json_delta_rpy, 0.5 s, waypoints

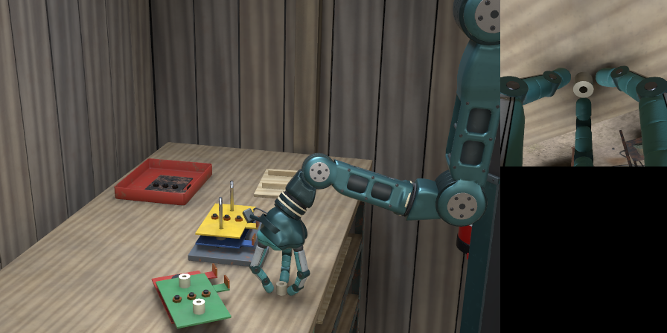R 370 -183 871, 0 0 -100, -98 21 0, 33, tips 0 -25 153, 21 12 153, -21 12 152. Base. Camera 1003 844 1555, -45 -82 -34, -88 48 0

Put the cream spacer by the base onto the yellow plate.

{"arm": {"position": {"x": 0.0, "y": 0.2, "z": -0.5}, "grip": 0.15, "thumb": {"thumb_x": 0.0, "thumb_y": 5.9, "thumb_z": -0.9}, "index": {"index_x": -5.0, "index_y": -2.5, "index_z": 0.0}, "middle": {"middle_x": 5.6, "middle_y": -3.6, "middle_z": -0.9}}, "base": {"forward": -0.3, "left": 0.0, "turn_left": 0.0}}
